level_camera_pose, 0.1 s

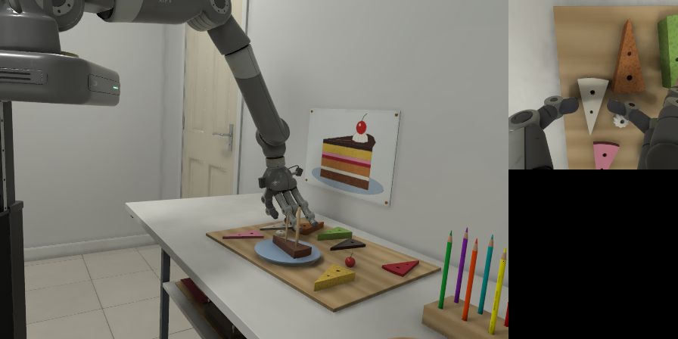R 106 329 1156, 17 98 8, 53 -3 -85, 45, tips 0 -35 158, 30 124 157, 0 33 160, -30 124 157. Base. Camera 365, 1 15 99, 100 -6 0
R527582539517598508553497415045t500500500i500500500m500500500r500500500 B500500500

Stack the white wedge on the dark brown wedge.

R527586539517598508553497415045i500500499m500501501
